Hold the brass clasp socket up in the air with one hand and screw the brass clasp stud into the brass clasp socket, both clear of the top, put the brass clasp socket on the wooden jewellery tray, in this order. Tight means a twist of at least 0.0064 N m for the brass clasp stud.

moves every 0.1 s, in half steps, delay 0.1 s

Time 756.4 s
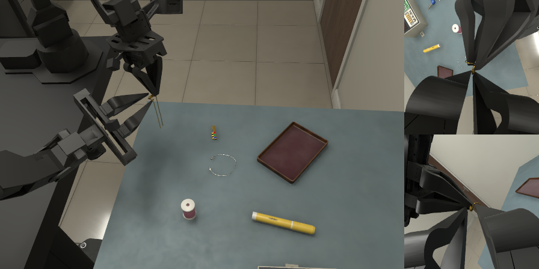C550 R474608366575498567555558440013 L476607368526595480441532574004

hold
hold
hold
hold
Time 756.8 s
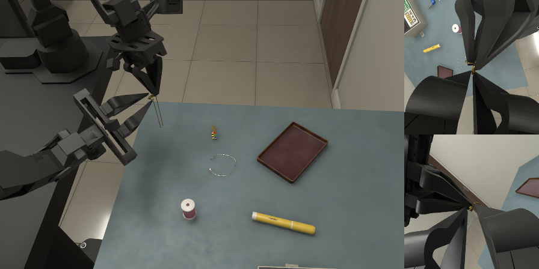C550 R474608366575498567555558440013 L476607368526594480441532574004

hold
hold
hold
hold
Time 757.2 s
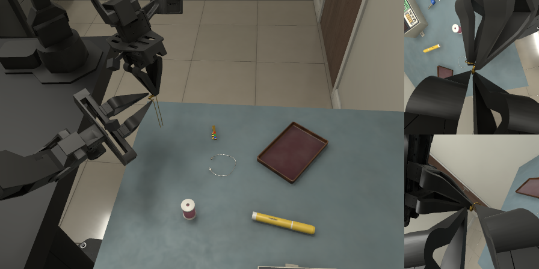C550 R474608366575498567555558440013 L476607368526594480441532574004

hold
hold
hold
hold
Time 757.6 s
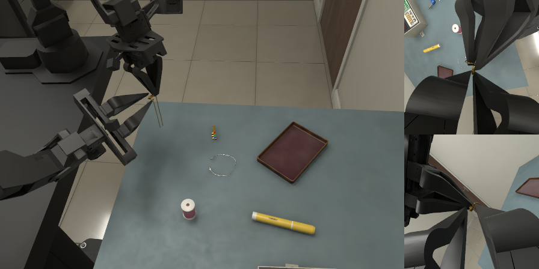C550 R474608366575498567555558440013 L476607368526594480441532574004

hold
hold
hold
hold
R500460500507500495496
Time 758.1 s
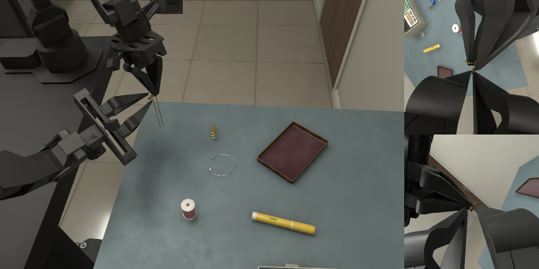C550 R474608366575498567555558440013 L476607368526594480441532574004

hold
R500460500507500495497
hold
R500460500508500497500
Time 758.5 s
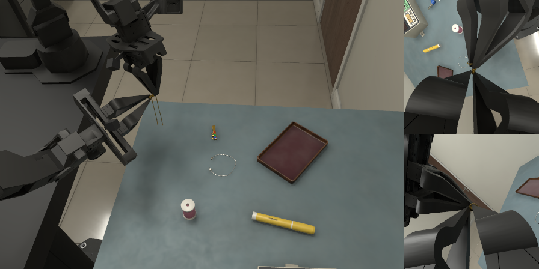C550 R474608366574498567555558440004 L476607368526594480441532574004

R499460498532498518500
R499460498567496551497
R499460498597496576500
R499460498611496590500
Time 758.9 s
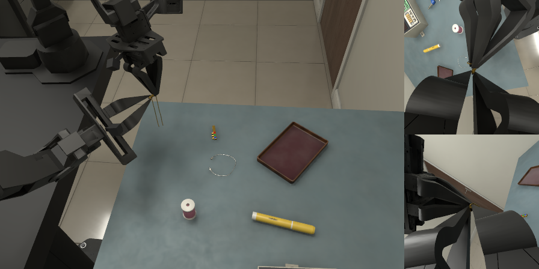C550 R474608366574498567544577454004 L476607368526594480441532574004

R500458500617496596505
R500458500618494598500
R502458499620494598500
R502458499620494598500
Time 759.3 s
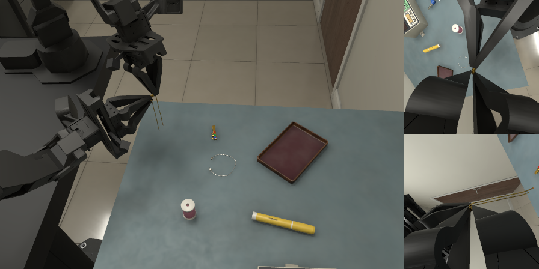C550 R474607366574498567492599512004 L476607368526595480441532574004

R501458497618494598500
R501458497618494598500
R502458495618494598500
R502458495618494598500
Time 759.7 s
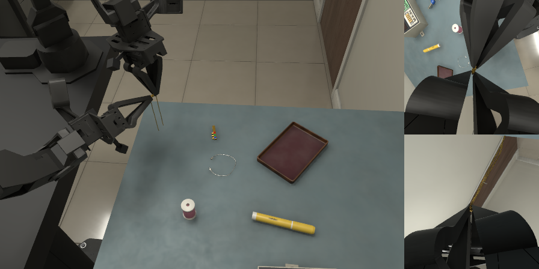C550 R474607366574497567445554564004 L476607368526595480441532574004

R502460495618494598500
R502460495618494598500
R502460495618494598500
R502460495618494598500
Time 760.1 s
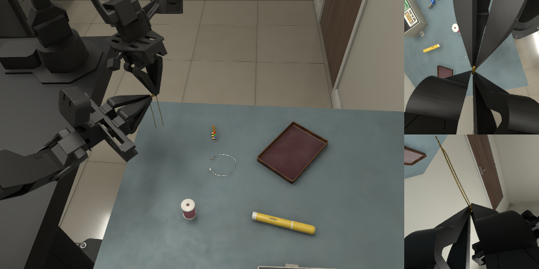C550 R474607366575497567436471571004 L476607368526595480441532574004

R502460495618494598500
R502462495618494598500
R501462496617494596500
R501462496617494596500
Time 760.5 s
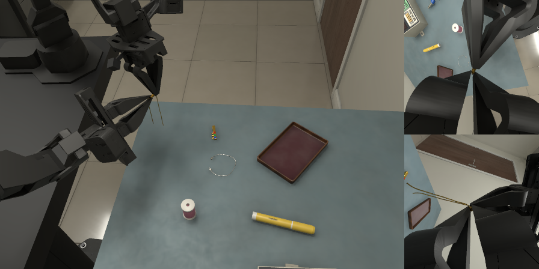C550 R475607365575498567472408528004 L476607368526595480440532574004

R501462496617494596500
R499462496617494596500
R499462496617494596500
R499462496617494596500
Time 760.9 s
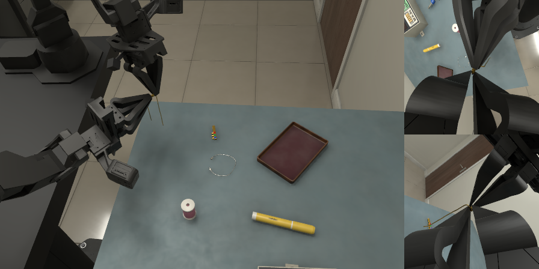C550 R475608365574498567535416459004 L476607368526595480440532574004

R499462498617494596500
R497462499617496596500
R497460499617496596500
R497460499617496596500
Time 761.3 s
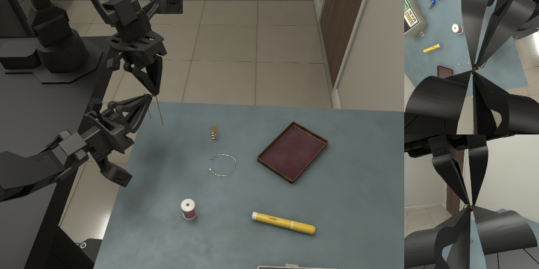C550 R474608365574498567565475428004 L476607368525595480441532574004

R499460498594496575500
R499460498560498542500
R501460497529500515500
hold
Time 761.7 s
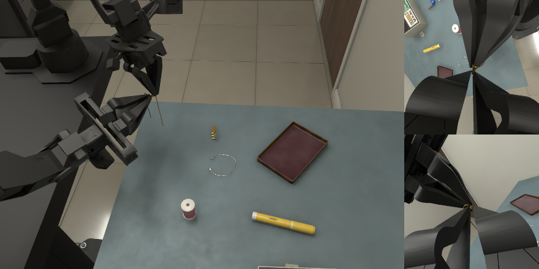C550 R474608366574498567563535431004 L476607368525595480441532574004

hold
hold
hold
hold
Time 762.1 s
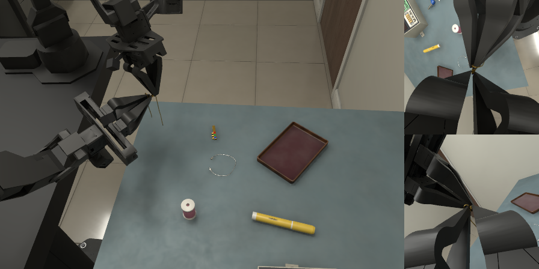C550 R474608366574498567563536431004 L476607368525595480441532574004

hold
hold
hold
hold
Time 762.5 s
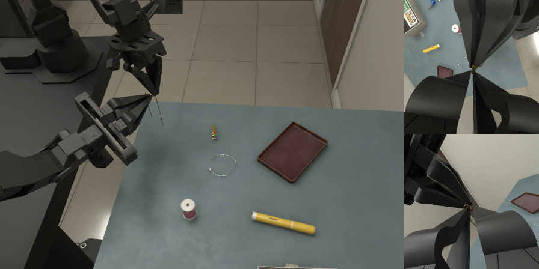C550 R474608366574498567563536431004 L476607368525595480441532574004

hold
hold
hold
hold
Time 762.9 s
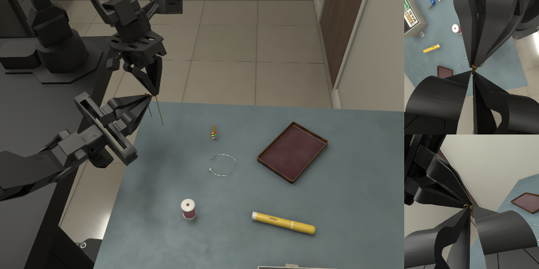C550 R474608366574498567563536431004 L476607368525595480441532574004

hold
hold
hold
hold
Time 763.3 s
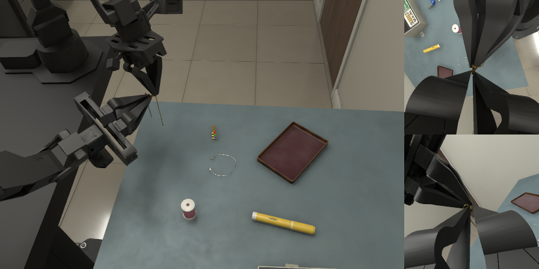C550 R474608366574498567563536431004 L476607368525595480441532574004

hold
hold
hold
hold
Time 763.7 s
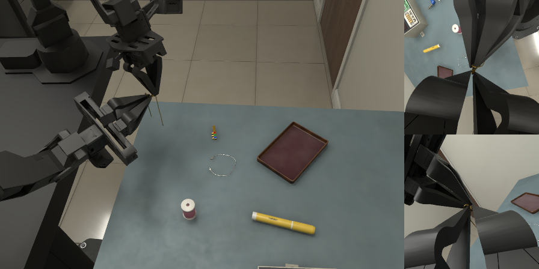C550 R474608366574498567563536431004 L476607368525595480441532574004

hold
hold
hold
hold
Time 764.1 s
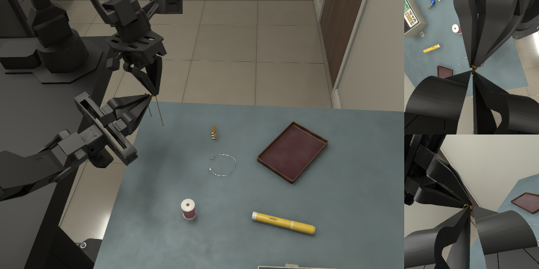C550 R474608366574498567563536431004 L476607368525595480441532574004

hold
hold
hold
R501460497508500497510
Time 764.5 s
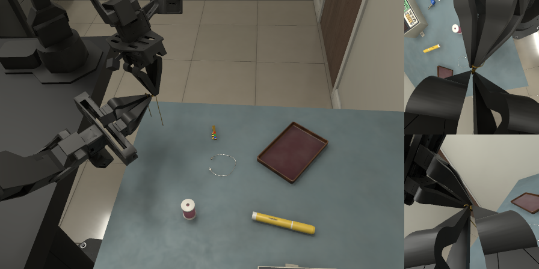C550 R474608366574498567563536431004 L476607368525595480441532574004

R501460497508500497509
hold
hold
R501460497504502494500
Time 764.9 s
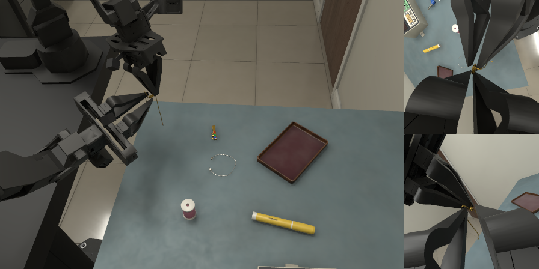C550 R474608366574498567563537432013 L476607368525595480441532574004

R501460497479502469500
R503460497444504437500
R503460497413504412500
R502460495399506400500
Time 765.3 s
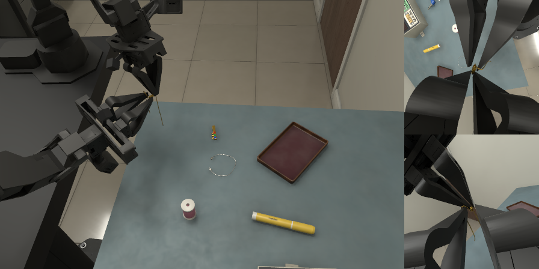C550 R474608366574498567567511426013 L476607368525595479441532574004

R502460495395506395500
R502460495393506396500
R502460495393506396500
R502458495393506396500
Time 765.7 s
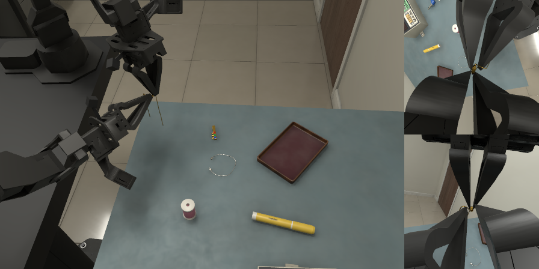C550 R474608365574498567543425450013 L476607368525595479441532574004

R502458495395506395500
R503456497395506395500
R503454497395506395500
R501454497393506396500
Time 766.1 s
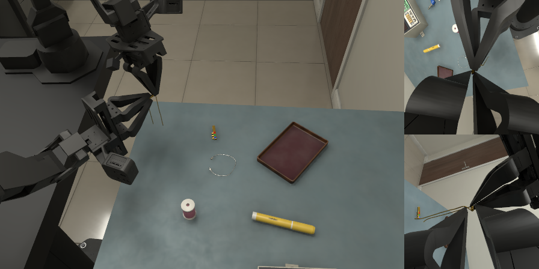C550 R475608365574498567496400501013 L476607368525595479441532574004

R499454498393506396500
R499452498395506395500
R497450499395506395500
R496450499395506395500
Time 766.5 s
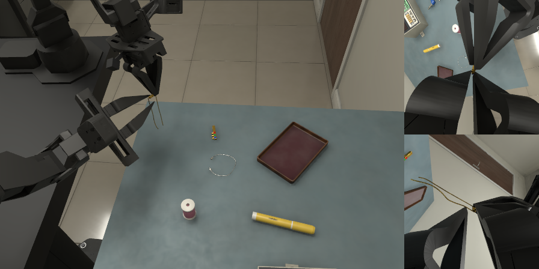C550 R475608365574498567443447562013 L476607368525595479441532574004

R496450501395504395500
R494448502395504395500
R494450502395504395500
R493450505395504395500
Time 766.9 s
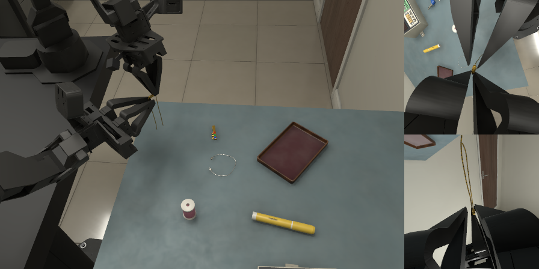C550 R475608365575499567435520573013 L476607368525594479441532574004

R495450504397504396500
R495452504397504395500
R497452503397504395500
R497454503395504395500
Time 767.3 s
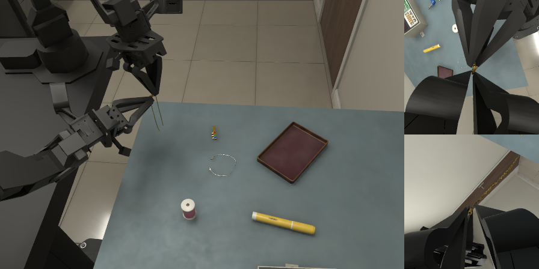C550 R474608365574499567468587538013 L476607368525594479441532574004

R499454503395506395500
R499456503395506395500
R499456503397504395500
R501458502398504398500
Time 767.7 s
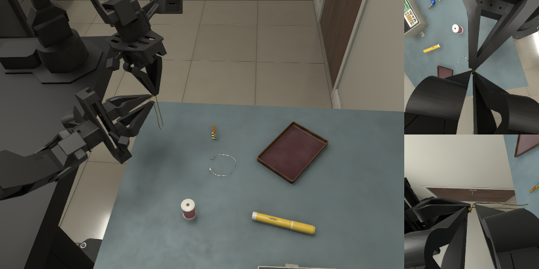C550 R474608366575499567524594475013 L476607368525594479441532574004

R500458500425504421500
R502460499459502451500
R502460499488502477500
hold
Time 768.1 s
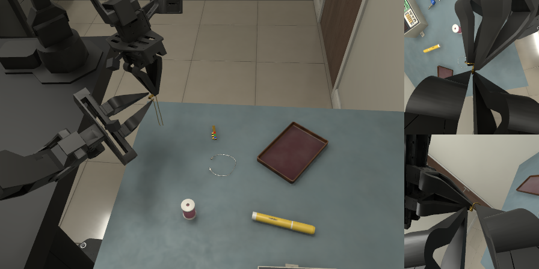C550 R474607366574498567554560441013 L476607368525594479441532574004

hold
hold
hold
hold
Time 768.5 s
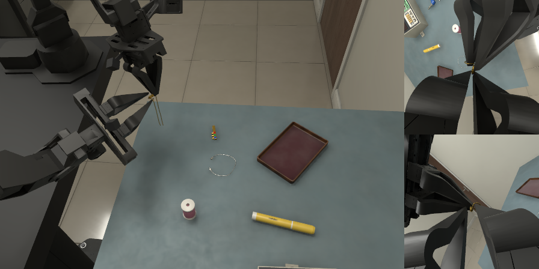C550 R474607366574498567555558440013 L476607368525594479441532574004

hold
hold
hold
hold
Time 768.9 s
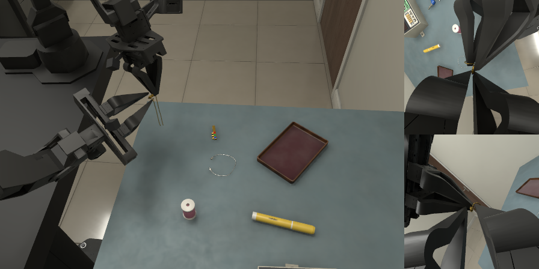C550 R474607366574498567555558440013 L476607368525594479441532574004

hold
hold
R502462499507500495496
hold
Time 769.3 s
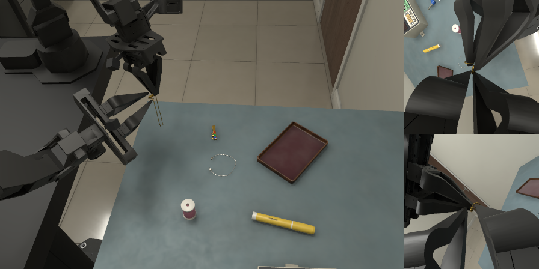C550 R474607366574498567555558440012 L476607368526594479441532574004

R502462499507500495497
hold
R502462499508500499500
R501462497535500521500
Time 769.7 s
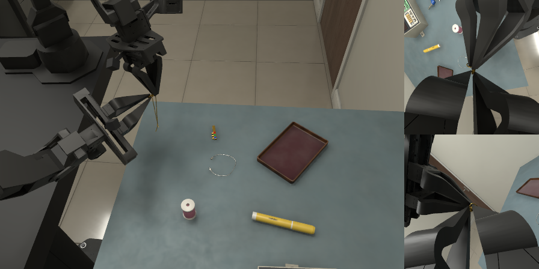C550 R474607366574498567556558440004 L476607368526594480441532574004

R501460497570498554500
R501460497600496579500
R501460497614496593500
R502460499617496596500
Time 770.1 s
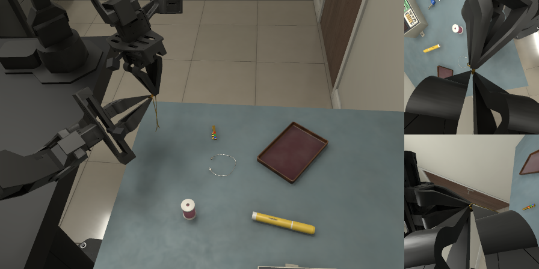C550 R474607366574498567532589467004 L476607368526594479441532574004

R502460499617496596500
R501458497620494598500
R501458497620494598500
R503458497620494598500
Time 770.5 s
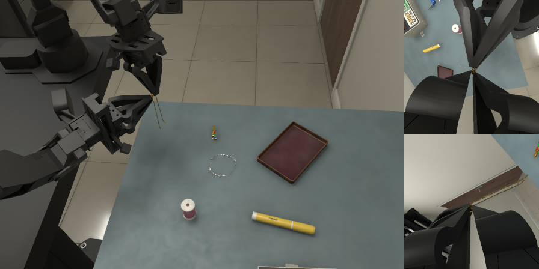C550 R474607366574498567470588536004 L476607368526594480441532574004

R503460497618494598500
R503460497618494598500
R501460497618494598500
R501460497618494598500
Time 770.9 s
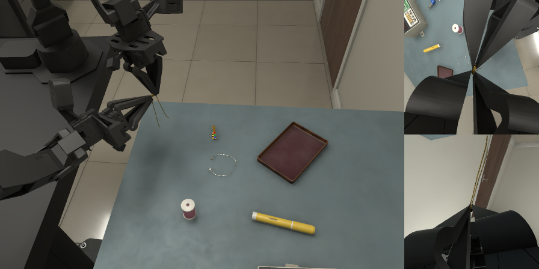C550 R474607366574497567437532571004 L476607368526594480441532574004

R501460497618494598500
R501460496618494598500
R501462496618494598500
R502462495617494596500
